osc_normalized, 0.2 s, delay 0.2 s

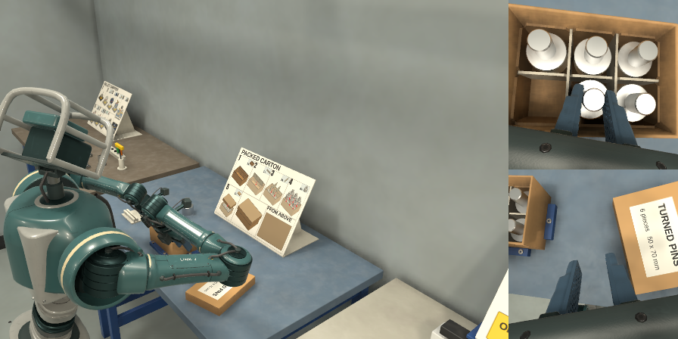R 380 17 149, 48 15 -86, 29 -96 0, 29. L 442 238 68, 50 -8 -86, -15 -99 0, 23. Base. Camera -222 -1098 958, 57 72 -40, 79 -62 1

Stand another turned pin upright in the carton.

[0.000, 0.000, 0.000, 0.000, 0.000, 0.000, 0.47, 0.001, 0.001, 0.007, 0.000, 0.000, 0.000, 0.76, 0.000, 0.000, 0.000]
